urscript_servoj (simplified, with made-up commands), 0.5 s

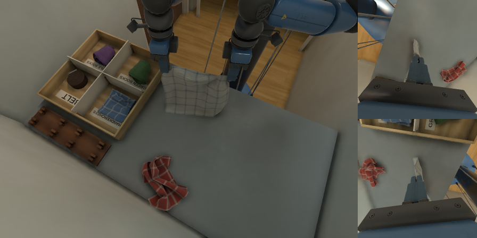R joints -4 -15 126 2 -102 -106, 364 -186 237, 14 5 -99, -92 -35 -15, 2. L joints -50 -13 123 -9 -107 -22, 284 24 234, 14 5 -99, 92 35 15, 2. Torso joints 835. Base. Camera 664 68 731, -30 -22 -93, -50 86 -4
right: servoj([-0.0731, -0.2619, 2.1962, 0.0410, -1.7850, -1.8454])
right: rq_move(251)
left: servoj([-0.8674, -0.2219, 2.1542, -0.1508, -1.8762, -0.3886])
left: rq_move(250)
set_torso([0.835])
set_base([0.000, 0.000, 0.0000])

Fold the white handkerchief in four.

right: servoj([-0.0625, -0.2522, 2.2858, 0.0552, -1.8514, -1.8392])
right: rq_move(255)
left: servoj([-0.8839, -0.2027, 2.2341, -0.1962, -1.9601, -0.4106])
left: rq_move(255)
set_base([0.000, 0.000, 0.0001])
